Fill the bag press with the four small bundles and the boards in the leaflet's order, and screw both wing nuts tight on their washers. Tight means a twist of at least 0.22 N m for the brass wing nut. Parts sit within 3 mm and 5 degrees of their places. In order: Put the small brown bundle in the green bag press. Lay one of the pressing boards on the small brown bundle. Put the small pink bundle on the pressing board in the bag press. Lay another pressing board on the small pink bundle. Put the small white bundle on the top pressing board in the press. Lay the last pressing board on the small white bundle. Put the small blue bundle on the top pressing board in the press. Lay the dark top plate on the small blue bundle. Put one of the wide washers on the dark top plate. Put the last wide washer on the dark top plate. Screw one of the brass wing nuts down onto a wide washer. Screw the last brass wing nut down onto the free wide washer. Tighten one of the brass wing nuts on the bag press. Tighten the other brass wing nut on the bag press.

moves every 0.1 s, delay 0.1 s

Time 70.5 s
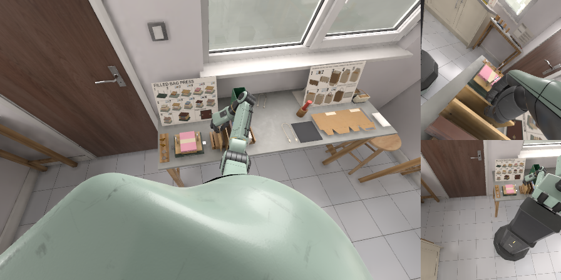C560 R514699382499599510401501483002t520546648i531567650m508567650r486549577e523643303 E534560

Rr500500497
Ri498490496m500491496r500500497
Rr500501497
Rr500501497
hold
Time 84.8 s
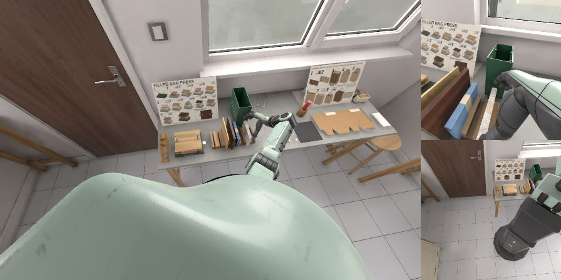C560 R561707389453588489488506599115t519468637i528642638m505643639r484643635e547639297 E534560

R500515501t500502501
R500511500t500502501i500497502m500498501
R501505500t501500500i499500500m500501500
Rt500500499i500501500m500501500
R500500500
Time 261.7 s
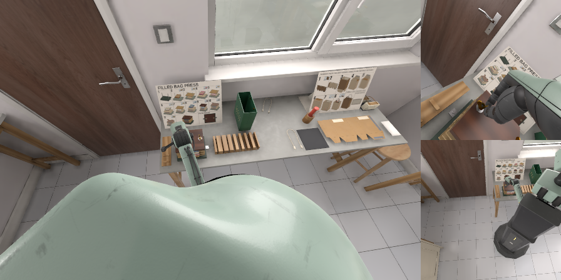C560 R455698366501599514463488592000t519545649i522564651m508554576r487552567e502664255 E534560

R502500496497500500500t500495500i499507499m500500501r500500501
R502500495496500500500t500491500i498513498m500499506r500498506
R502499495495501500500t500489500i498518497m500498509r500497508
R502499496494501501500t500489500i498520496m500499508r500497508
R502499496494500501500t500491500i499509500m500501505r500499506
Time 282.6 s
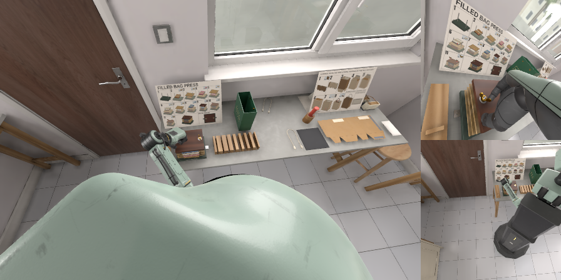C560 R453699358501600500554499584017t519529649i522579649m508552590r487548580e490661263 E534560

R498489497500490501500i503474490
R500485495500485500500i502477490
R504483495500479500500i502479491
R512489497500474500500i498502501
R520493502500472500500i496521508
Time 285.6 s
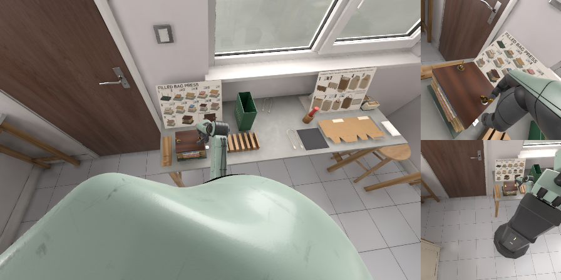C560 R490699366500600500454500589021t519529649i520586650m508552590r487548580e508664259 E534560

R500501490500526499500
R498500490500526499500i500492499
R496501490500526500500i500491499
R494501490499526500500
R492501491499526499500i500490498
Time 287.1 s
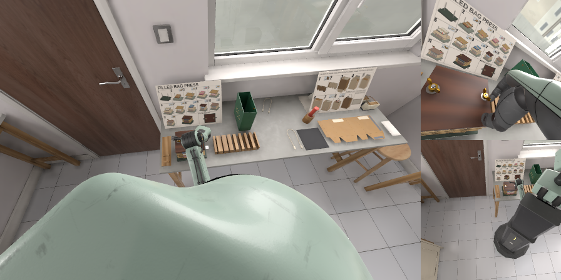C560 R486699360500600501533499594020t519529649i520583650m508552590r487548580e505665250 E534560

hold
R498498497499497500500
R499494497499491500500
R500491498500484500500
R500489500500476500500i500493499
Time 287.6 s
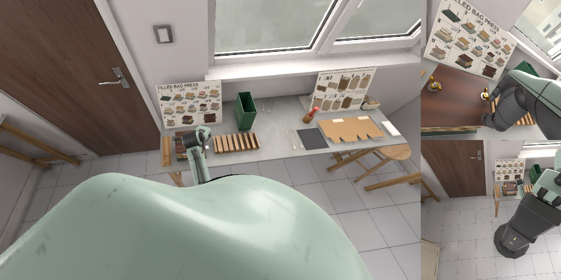C560 R486697359500600500525500597018t519529649i520580649m508552590r487548580e505665249 E534560

R500490501500470500500
R500494503500468501500i499498500
R498496505500467501500i499498499
R498499506500466500500i499506501
R497500508500466500500i499507501
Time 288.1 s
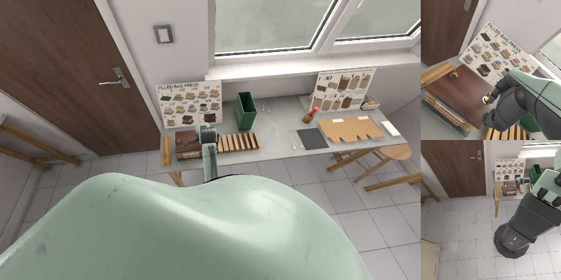C560 R487694361500600500474500597016t519529649i521576649m508552590r487548580e507665252 E534560

R496500510500465500500i499506501
R497502510500464500500
R498504510499464501500
R500507509499466501500
R502510508500469500500
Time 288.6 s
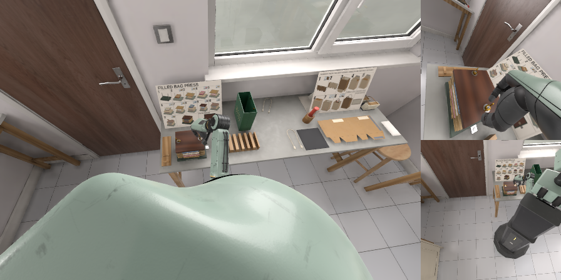C560 R485695366501600500420500560019t519530649i520582650m508552590r487548580e509661269 E534560

R502509505500476500500
R502505503499485500500
R504503503499501500500
R507501503500517500500
R507500501500523500500
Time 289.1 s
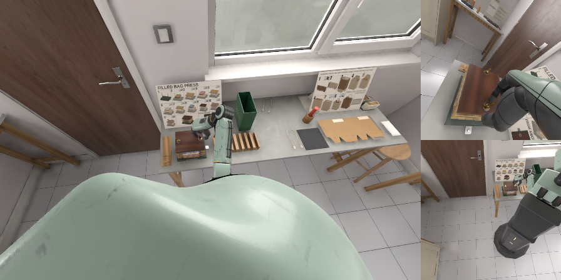C560 R486699369501600500404501530019t519530649i520583650m508552590r487548580e511657280 E534560

R505499499500523500500
R505500499501524500500
R505500499501524500500
R505500498501524500500i499496499
R505500497501523499500
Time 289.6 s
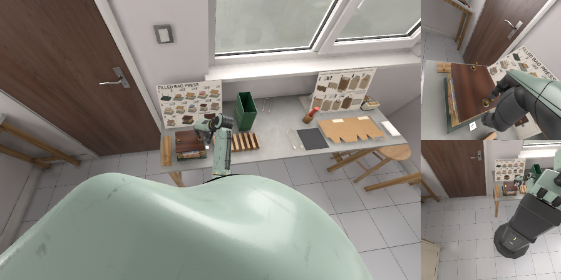C560 R489699368500600500426500567021t519530649i520586650m508552590r487548580e510662268 E534560

R505500498500514499500i499495499
R504500500500505500500i499494499
Ri499493499
R503500500i499492499
hold
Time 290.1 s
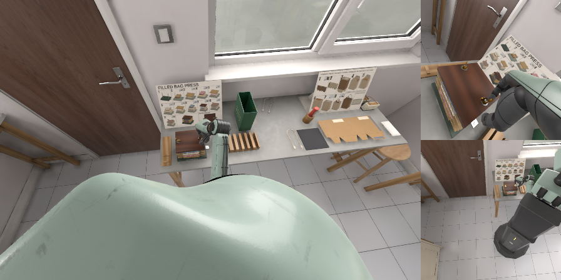C560 R489699367500600500442500581021t519529649i520587650m508552590r487548580e509663262 E534560

R503500499500501499500i500491499
R503500499500504499500i500490499
R504500497500512500500
R505501494500519500500i500489498
R505501492500523499500
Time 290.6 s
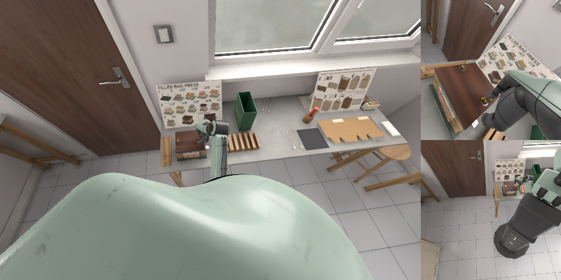C560 R489699367499600500448500585022t519529649i519587651m508552590r487548580e509663260 E534560

R505501491500525499500i500485497
R505502490500525499500i500482496
R506502490500524499500i500479496
R508501491499516499500i500476495
Ri500473495
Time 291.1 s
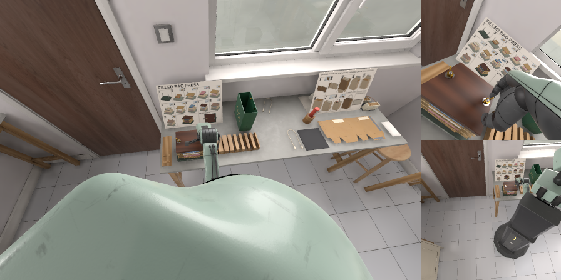C560 R488699364499600501487499599025t519529649i521594651m508552590r487548580e508665251 E534560

Ri500471494
Ri500469493
Ri501467492
Ri501465492
Ri502464491
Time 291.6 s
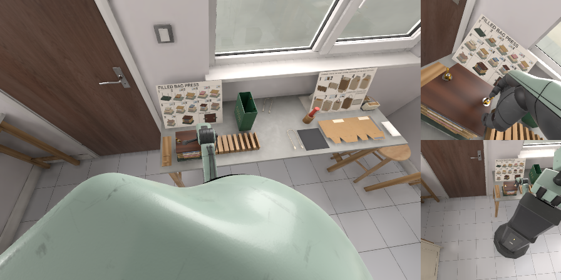C561 R488699363499600501490499599025t519529649i521594651m508552590r487548580e508665251 E534560

Ri502463490
Ri502462489
Ri503461489
R512501491499504498500i504459488
hold
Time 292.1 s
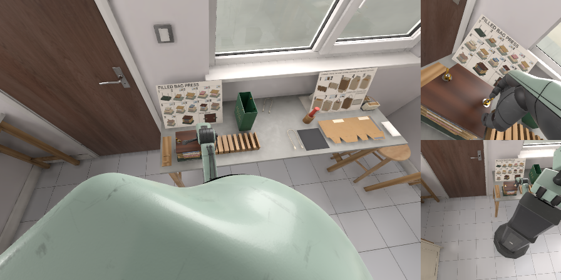C561 R488699364499600501490499599023t519529649i520591651m508552590r487548580e508665250 E534560

R512501490
R512501490
R508501492i505460487
R503501496
R500500499
R498500500i505469489
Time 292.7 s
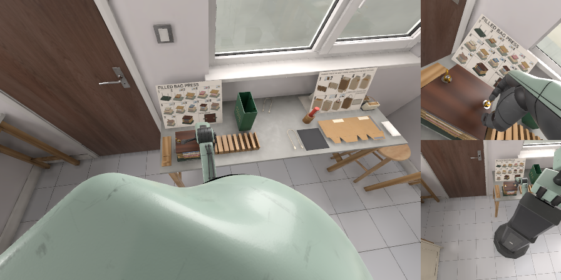C561 R486699365499600501490499600019t519529649i520581649m508552590r487548580e507664252 E534560

R499500498i503477491
Ri501486494
R500501496i500490496
Ri499493497
Ri498496499
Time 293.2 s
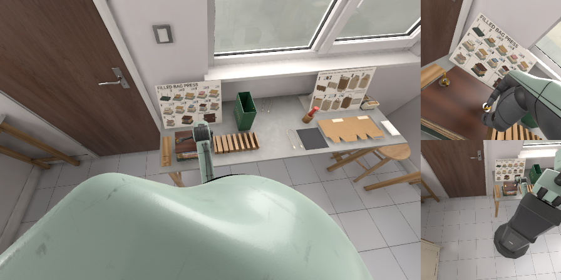C560 R484698367500600501493499600011t519530649i522567646m508552590r487548580e505664255 E534560

R499498496i497498499
R498493496i496501500
R497489498499501500500i495502500
R496486499i496510502
R491488497500502500500i497513503
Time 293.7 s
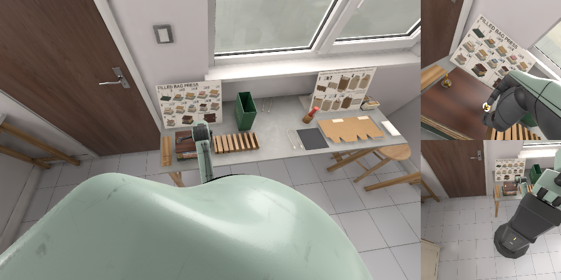C560 R483696366500600500494500600012t519530649i522569647m508552590r487548580e505664255 E534560

R484492495500502500500i498511502
R477496493500502500500i499506501
R472499492500503500500
R471501491499503500500
R471500492499502500500
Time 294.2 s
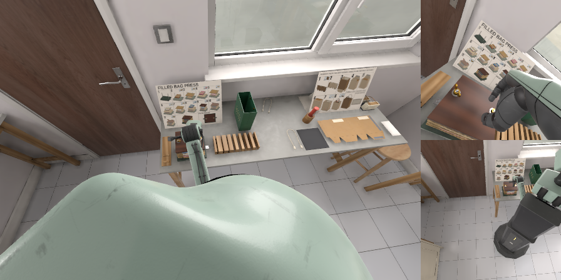C560 R473692363500600500498500600019t519529649i520583650m508552590r487548580e503664256 E534560

R472500492500502500500
R474502492500503500500
R480505494
R486507496500502501500
R492509498
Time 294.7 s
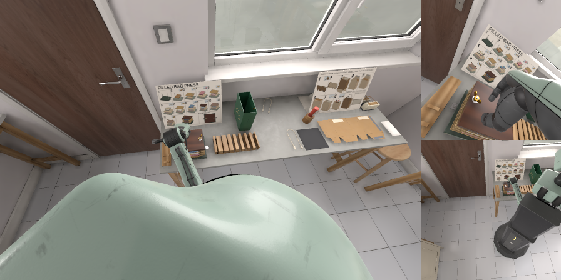C560 R459693359501600500503500600019t519529649i520583650m508552590r487548580e500664256 E534560

R497512499500501500500
R499512499
R499509499
R499505498
R498502496
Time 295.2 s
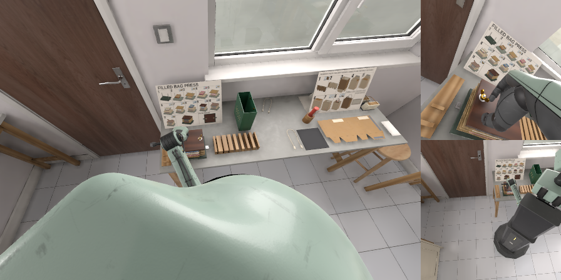C560 R457699358501600500505500600019t519529649i520583650m508552590r487548580e500664255 E534560

R497500495
R496500495
R496500494
R495500494i500496499
R494500493i501493499
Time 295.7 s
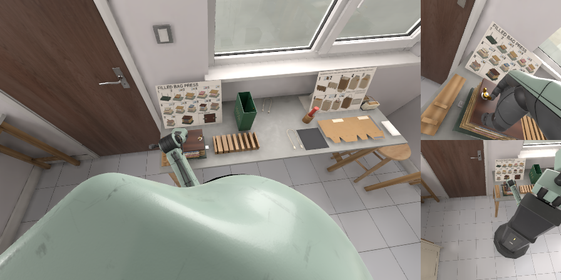C560 R455699356501600501505499600022t519529649i519588651m508552590r487548580e500664253 E534560

R494500493i501490499
R493501493i502487499
R492501492i502484498
Ri503480498
Ri503476497
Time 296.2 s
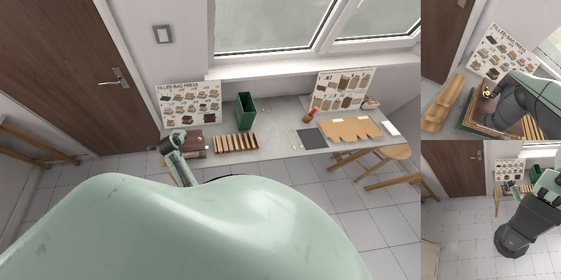C560 R454699353501600501507499600026t519529649i518596651m508552590r487548580e500664252 E534560

Ri504473496
Ri504471495
R493501494499498501500i505469494
R493501494i505467494
Ri505465493
Ri506463492
Ri506462491
Ri506460490
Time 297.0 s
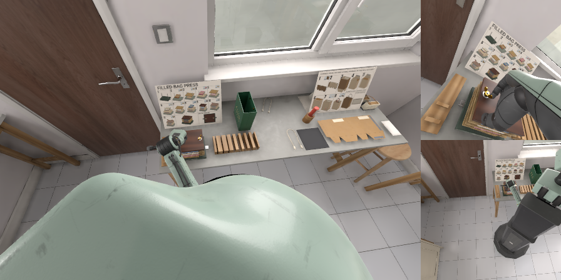C561 R454699353501600501508499600025t519529649i518594651m508552590r487548580e500664251 E534560

Ri507459489
Ri507458488
Ri507458487
R493501489
R493501487
R493501486
R493501485
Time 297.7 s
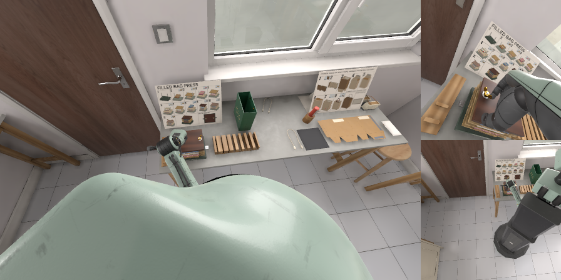C561 R454699353501600501508499600024t519529649i518593651m508552590r487548580e500664250 E534560

R493501485
hold
hold
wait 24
R495501492t500491500i506463490
R497500496t500488500i506466491
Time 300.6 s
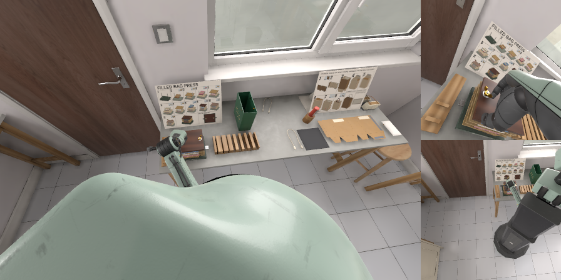C561 R454699352500600501508499600026t519529649i518595651m508552590r487548580e500664250 E534560

R498500499t501486500i506472493
R499500502t500488500i505478495
R500499504t500489500i504485498
R500497505t500492500i503491499
R500494503i502497500
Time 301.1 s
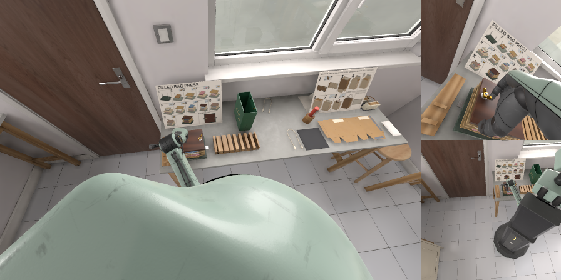C560 R456699356500600500506500600039t519511649i521586649m508552590r487548580e500664253 E534560

R499490501i501502501
R500486500i500507501
R500482500i499510501
R502475500i498516500
R506468500i497514500
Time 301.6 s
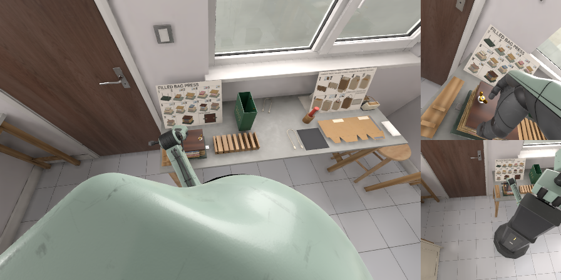C560 R456693357500600500505500600046t520507649i522591650m508552590r487548580e499664256 E534560

R519462498497498500500i498510500
R533462496494495500500
R546474494493493501500
R553487493493492501500
R555494493495491501500
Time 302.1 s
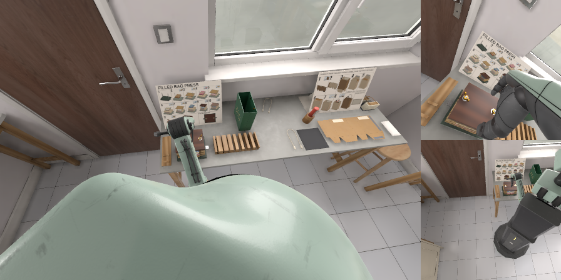C560 R470676355499600494499506600054t520506649i520606650m508552590r487548580e501663261 E534560

R553496493498490502500
R552498492500489501500
R551498492502489500500
R551498492503489500500
R550497492504488500500
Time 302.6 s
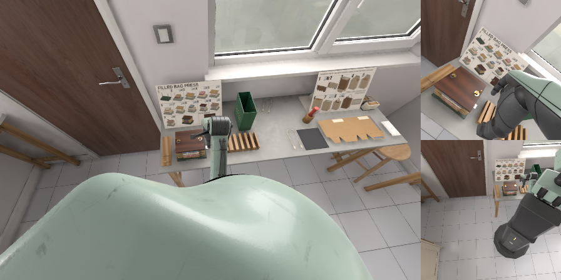C560 R499673351498600492479508597054t520506649i520606650m508552590r487548580e508664258 E534560

R545498492505489499500
R534499494505492498500
R521499496503495498500
R509500498
R502500500
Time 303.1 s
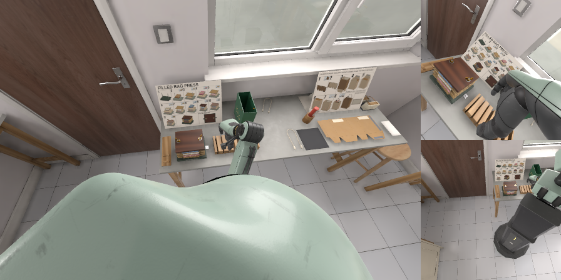C560 R520672348500600500462500592054t520506649i520606650m508552590r487548580e513664256 E534560

hold
hold
R500500500
hold
hold
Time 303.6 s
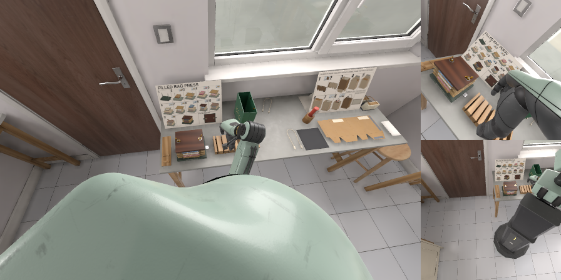C560 R521672348500600500462500592054t520506649i520606650m508552590r487548580e513664256 E534560

hold
hold
hold
hold
hold
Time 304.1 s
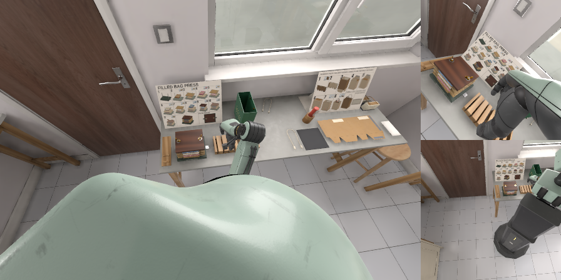C560 R521672348500600500462500592054t520506649i520606650m508552590r487548580e513664256 E534560

done
